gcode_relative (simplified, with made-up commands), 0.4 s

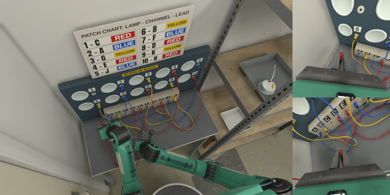R 548 143 889, 66 16 -73, -20 -90 -38, 11. L 634 312 1036, 63 41 -66, 29 -91 -28, 11. Base. Camera 211 210 2031, 45 -16 -88, -32 -95 1

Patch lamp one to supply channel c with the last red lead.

T1 G91 G1 X64.7 Y4.8 Z-11.2 A1.9 B-1.9 C9.8 S0.0
T2 G91 G1 X44.8 Y-4.0 Z40.2 A-8.4 B-2.8 C-12.3 S0.0
